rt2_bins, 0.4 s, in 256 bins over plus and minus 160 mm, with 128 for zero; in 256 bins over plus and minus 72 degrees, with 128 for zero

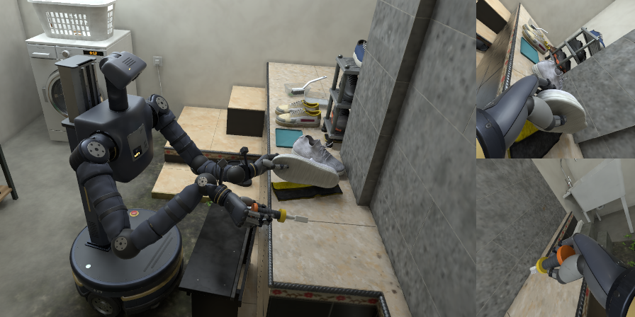R 711 -248 863, 91 33 -25, 35 -94 4, 18, tips 15 29 125, 23 63 126, 7 61 125, -10 41 61, -21 40 56. L 689 180 790, 98 22 2, 22 -97 6, 52, tips 15 -15 124, 21 -79 125, 4 -85 125, -13 -82 121, -28 -78 110. Base. Camera 827 -1069 1564, -22 82 -53, 95 30 6

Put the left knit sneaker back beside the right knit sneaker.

0 128 128 128 128 128 128 247 128 128 128 128 128 128 128 128 128 128 128 128 128 128 128 127 129 125 128 128 129 156 128 128 128 128 128 128 128 128 128 128 128 128 128 128 128 128 128 128
